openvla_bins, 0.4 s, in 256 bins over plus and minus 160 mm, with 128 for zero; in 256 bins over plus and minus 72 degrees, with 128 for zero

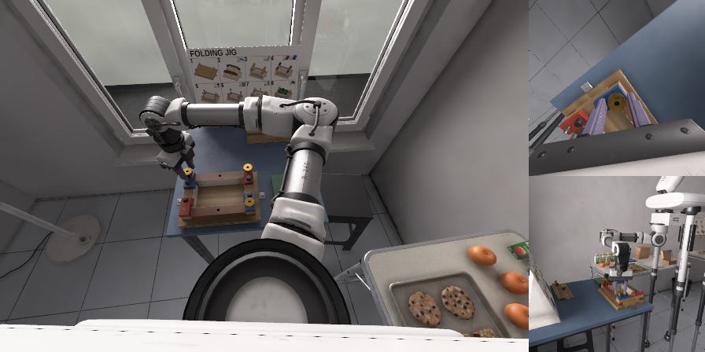R -252 -17 666, 0 58 82, 31 -78 55, 37. Base. Head 1 55. Camera 626, 0 -58 -82

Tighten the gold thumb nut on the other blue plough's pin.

128 128 128 127 152 162 40 128 128 128 128 128
